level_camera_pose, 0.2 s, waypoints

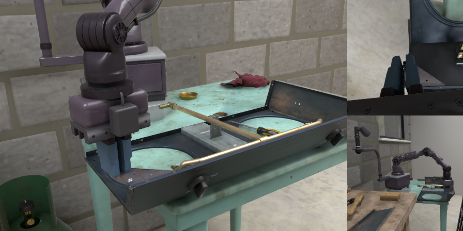R -93 217 440, 0 100 0, 78 0 62, 7. Camera 307, -1 32 95, 100 4 0
R477554360500600500578500562007

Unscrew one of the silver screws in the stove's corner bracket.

R477554360500600500544500590004
